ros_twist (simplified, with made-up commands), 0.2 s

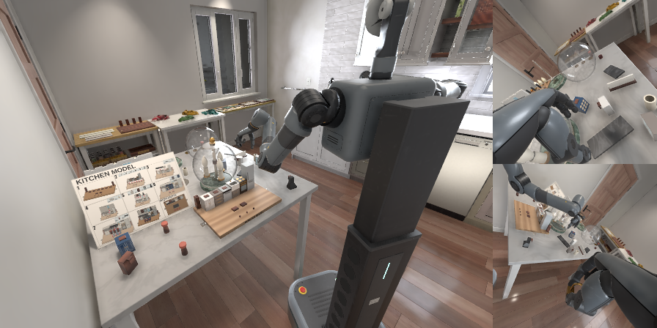R 512 -251 1205, 1 0 -100, 42 91 0, 1, tips 17 34 123, 25 59 124, 6 45 64, -14 43 56. L 624 314 1051, 0 2 -100, -66 -75 -2, 66, tips 17 -6 123, 27 -87 125, 6 -88 124, -13 -40 66. Base. Camera -527 587 1524, 87 -20 -45, -25 -97 -5

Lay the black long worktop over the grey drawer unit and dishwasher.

right_twist: {linear: {x: 0.000, y: 0.000, z: 0.000}, angular: {x: 0.00, y: 0.00, z: 0.00}}
right_gripper: {position: 0.000}
right_thumb: {thumb_x: 0.000, thumb_y: 0.000, thumb_z: 0.000}
right_index: {index_x: 0.000, index_y: 0.000, index_z: 0.000}
right_middle: {middle_x: 0.000, middle_y: 0.000, middle_z: 0.000}
right_ring: {ring_x: 0.000, ring_y: 0.000, ring_z: 0.000}
left_twist: {linear: {x: 0.088, y: 0.023, z: -0.212}, angular: {x: -0.03, y: 0.03, z: 0.13}}
left_gripper: {position: 0.066}
left_thumb: {thumb_x: 0.000, thumb_y: 0.000, thumb_z: 0.000}
left_index: {index_x: 0.000, index_y: 0.000, index_z: 0.000}
left_middle: {middle_x: 0.000, middle_y: 0.000, middle_z: 0.000}
left_ring: {ring_x: 0.000, ring_y: 0.000, ring_z: 0.000}
cmd_vel: {linear: {x: 0.000, y: 0.000}, angular: {z: 0.00}}
